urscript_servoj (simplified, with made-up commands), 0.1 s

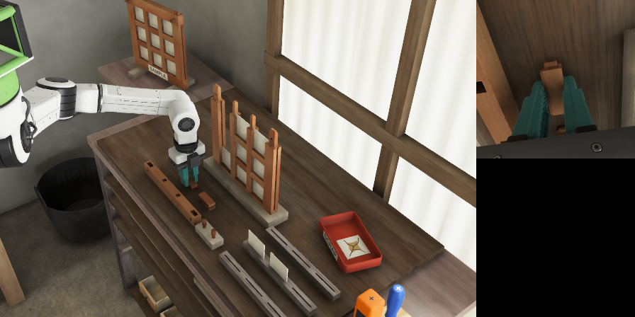R joints -37 69 101 77 -71 -75 69, 830 -62 884, 0 0 -100, 91 -40 0, 21. Torso joints 546. Base. Camera -140 -813 1980, 66 39 -64, 51 -86 0
servoj([-0.6524, 1.2008, 1.7713, 1.3460, -1.2434, -1.3038, 1.2118])
rq_move(198)
set_torso([0.546])
set_base([0.000, 0.000, 0.0000])

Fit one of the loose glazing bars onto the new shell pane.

servoj([-0.6583, 1.2201, 1.7574, 1.3726, -1.2548, -1.3278, 1.2010])
rq_move(208)
set_base([0.000, 0.000, 0.0002])
